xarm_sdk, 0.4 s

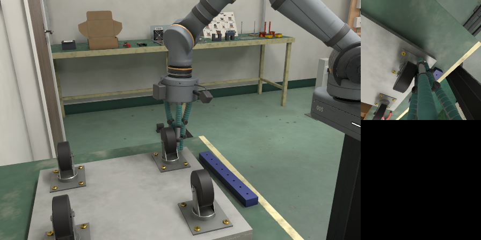R 542 -120 831, 8 3 -100, -24 -97 -5, 11. Base. Camera 754 651 1215, -26 -90 -36, -96 29 -2
arm.set_servo_cartesian([542.4, -119.9, 830.6, -177.0, -3.9, -13.9])
arm.set_gripper_position(70)
base.move(0.0, 0.0, 0.0)

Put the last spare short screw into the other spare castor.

arm.set_servo_cartesian([542.6, -119.6, 826.9, -177.0, -4.0, -13.9])
arm.set_gripper_position(0)
base.move(0.0, -0.1, 0.0)
